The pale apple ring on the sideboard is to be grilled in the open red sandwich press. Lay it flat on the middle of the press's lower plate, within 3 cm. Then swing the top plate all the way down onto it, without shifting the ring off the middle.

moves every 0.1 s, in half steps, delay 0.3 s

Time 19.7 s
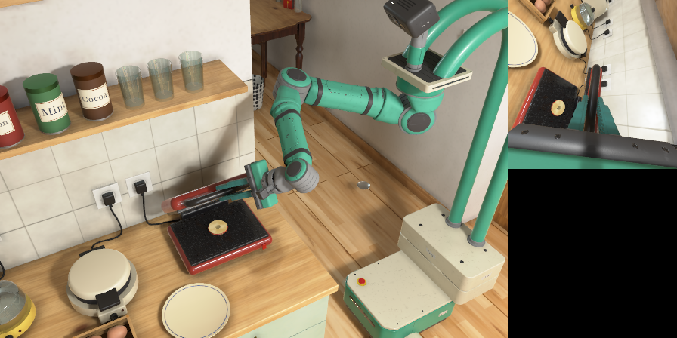C538 R473734526419548533473419552022e529687599

R520592456479500489500e492548486
R517588466480500490500
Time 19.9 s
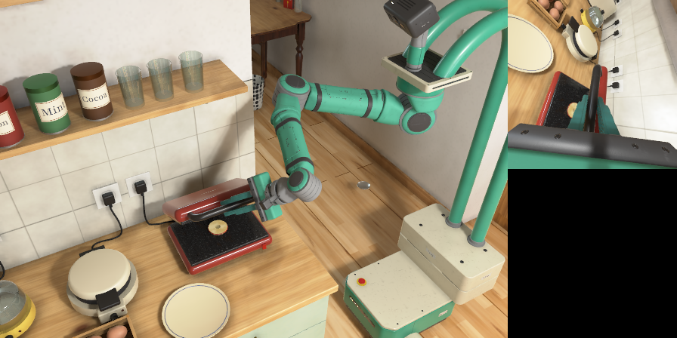C538 R476743520421554528469425558022e528691596

R512580472483500490497
R509566482486500492500
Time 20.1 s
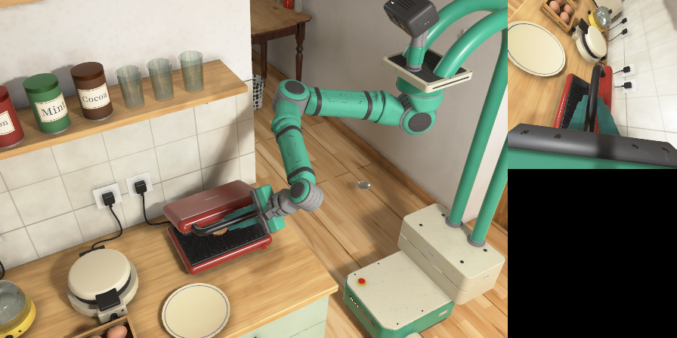C538 R479756513424560523466432565022e528694593

R507554485487500494500
R505542491489500495500
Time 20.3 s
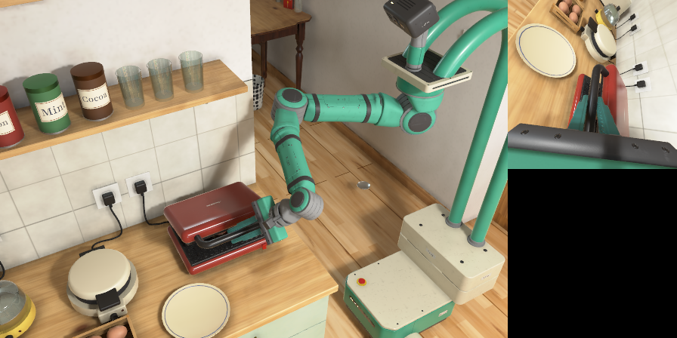C538 R480763510425563520464436568022e527700591

R503532495491500495500
R501524498495500497500
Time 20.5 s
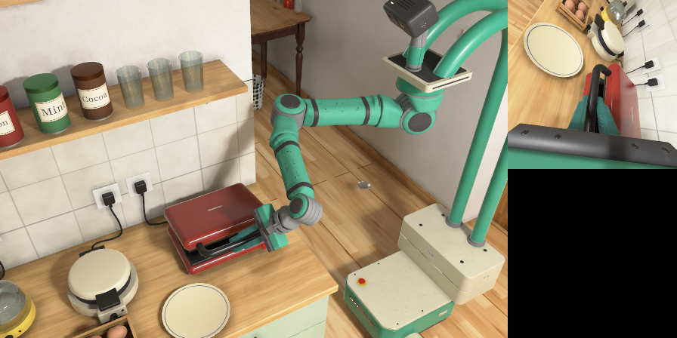C538 R482772508428567516462442572022e526706591

R501518498497500498500
R501512498
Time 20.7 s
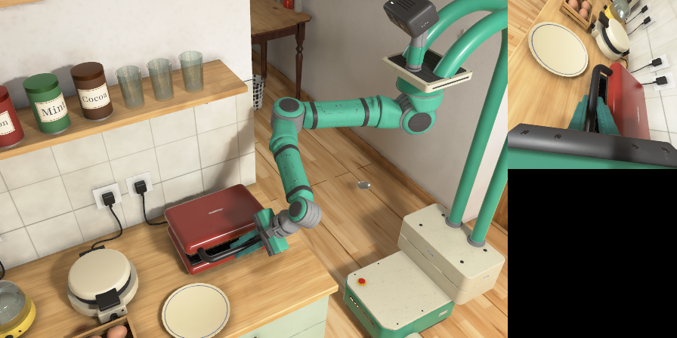C538 R482777507429569513461446574022e525710592

R500508500498500499500
R500506500
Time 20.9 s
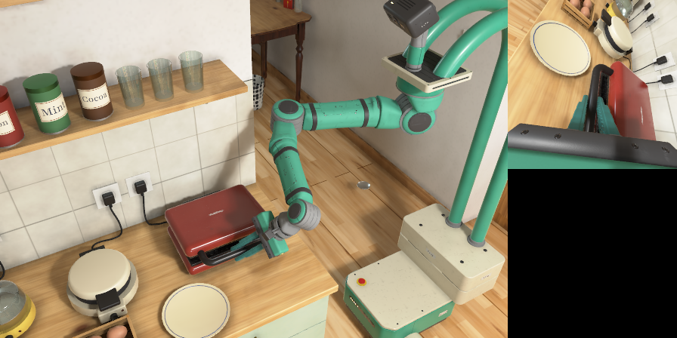C538 R482780506430570512460447575022e525712593

R500506500497500498500
R500508500
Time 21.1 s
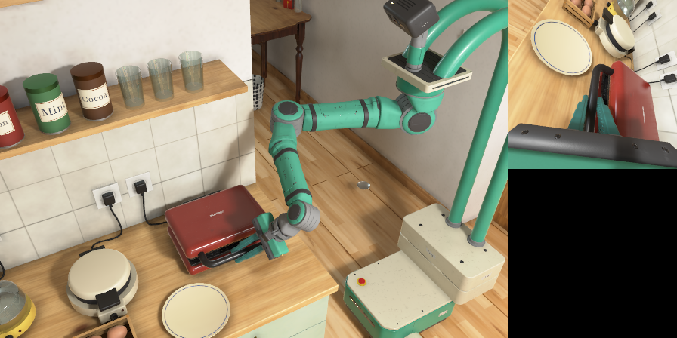C538 R482781506430570512460448575022e525713593

R500508500
R500508500498500499500
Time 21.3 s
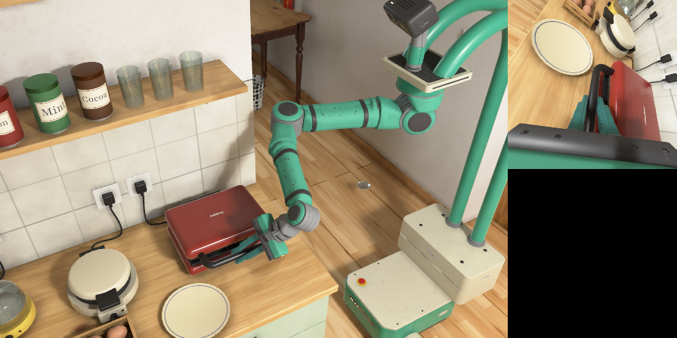C538 R483782506430571511460448576022e525714593

R500506500
hold
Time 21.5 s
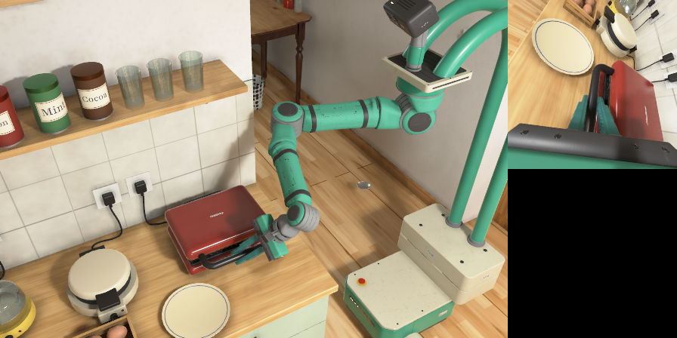C538 R483783506431571511460449576022e525714594

hold
R500500500
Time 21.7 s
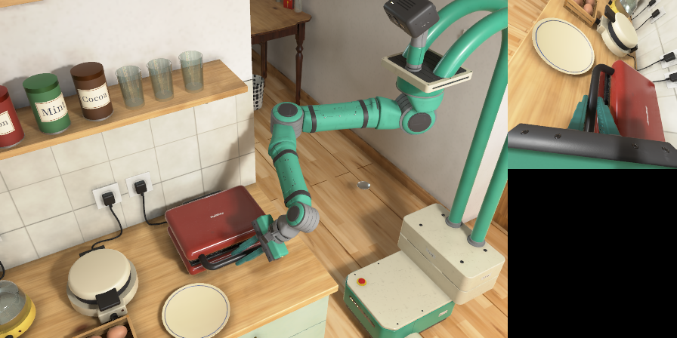C538 R483784506431571510460450577022e525715594

hold
hold
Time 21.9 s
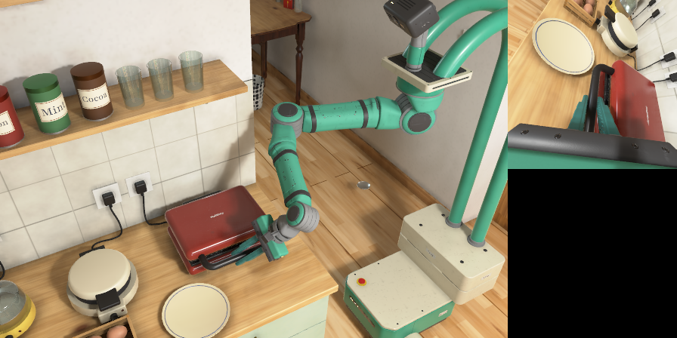C538 R483784506431571510460450577022e525715594

hold
R500500500500500500520
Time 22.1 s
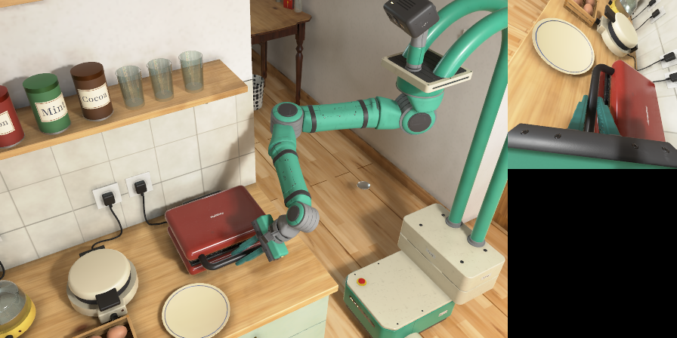C538 R483784506431571510460450577022e525715594

hold
hold
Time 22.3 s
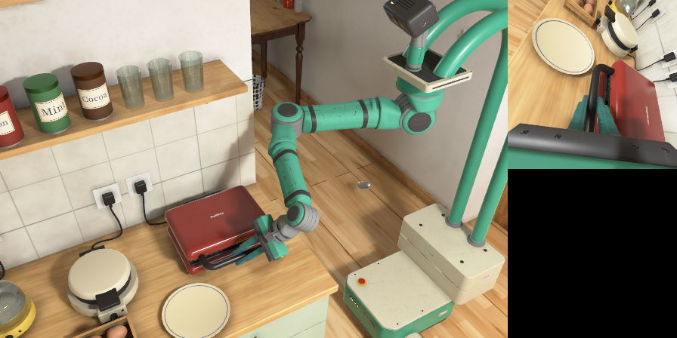C538 R483784506431571510460450577022e525715594

hold
R503498499
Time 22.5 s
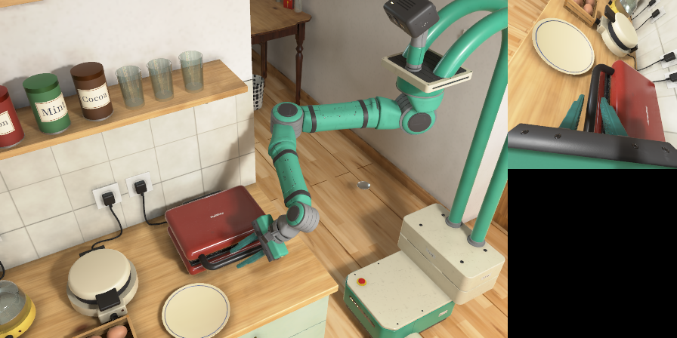C538 R483784506431571510460450577042e525715594

R513490498
R525476497
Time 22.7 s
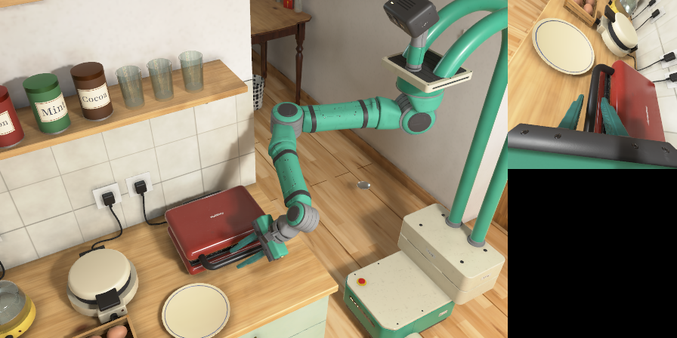C538 R483784506431571510460450577042e525715594

R538460495
R546444493
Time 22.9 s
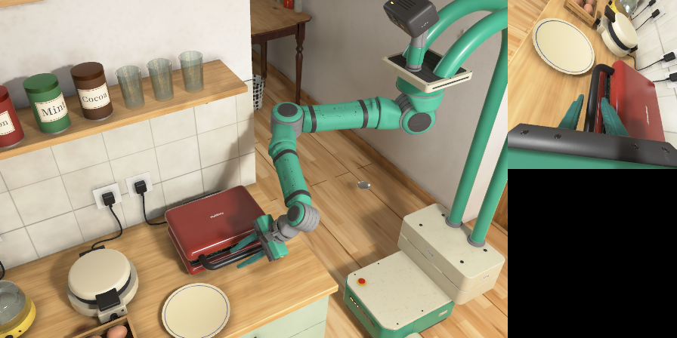C538 R483784506431571510460450577042e525715594

R549434493
R545430492e507432488
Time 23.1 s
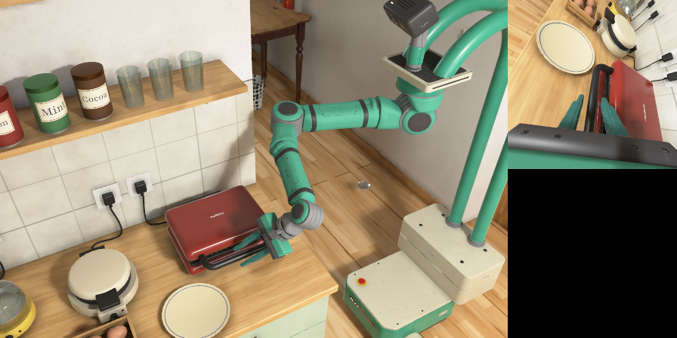C538 R485782506431571510459450577042e525714594

R538428495e512418488
R531434496e510440492
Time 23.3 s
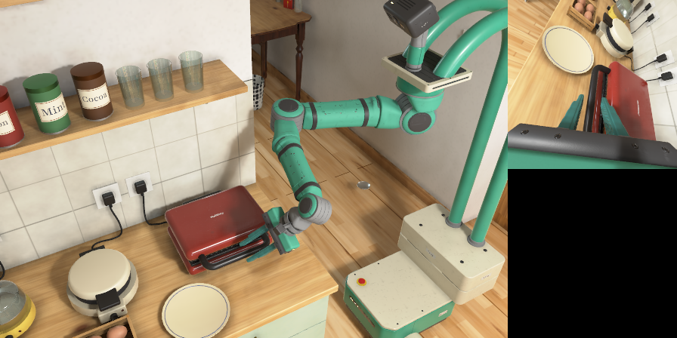C538 R492774505431571510459450577042e525711593

R521454496e507470497
R513474498e504484498
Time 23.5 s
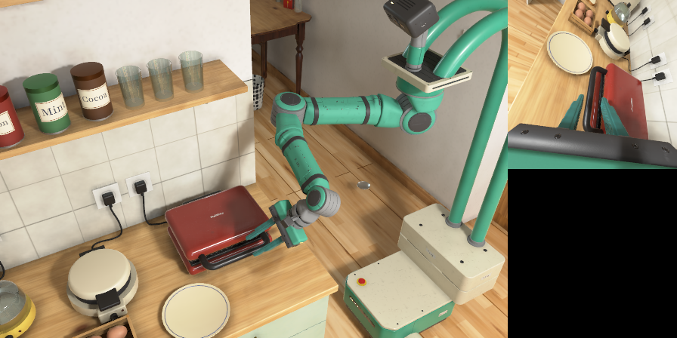C538 R497766504430571509460450577042e526704592

hold
R500496500500500500500
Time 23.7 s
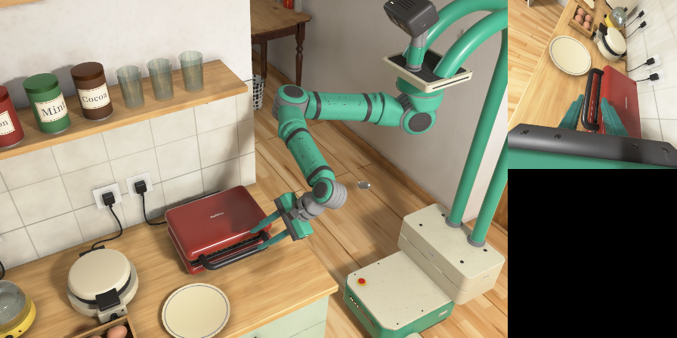C538 R500759504430571509459450577042e527697591

R500500500
hold
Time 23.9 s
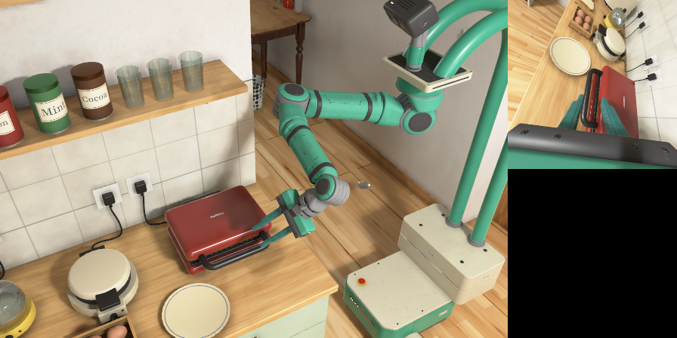C538 R501757504431571510459450577042e528695591

hold
hold
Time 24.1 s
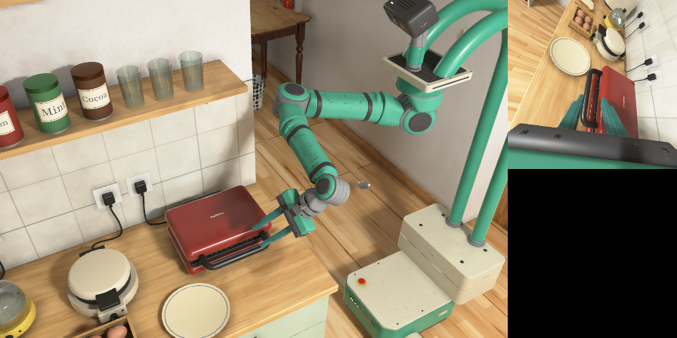C538 R501757504431571510459450577042e528695591

hold
hold
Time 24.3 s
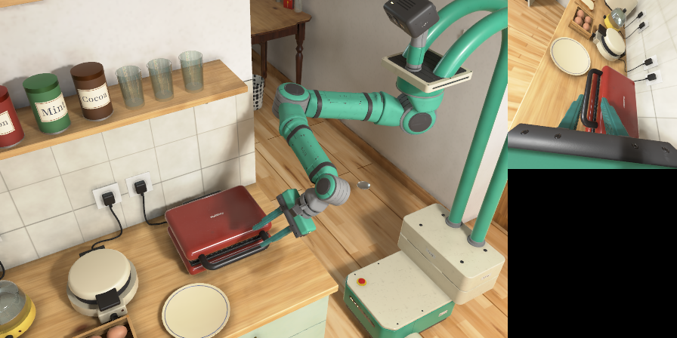C538 R501757504431571510459450577042e528695590

hold
hold
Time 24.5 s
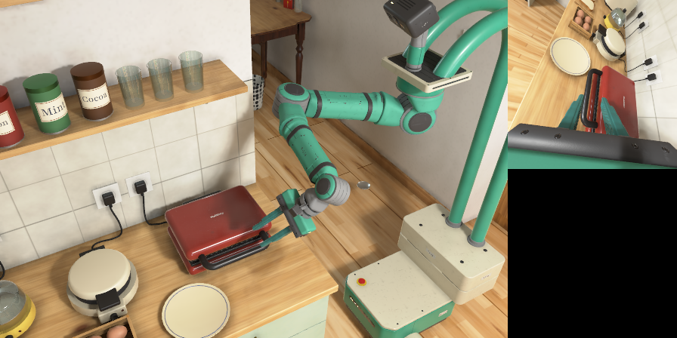C538 R501757504431571510459450577042e528695590

hold
hold
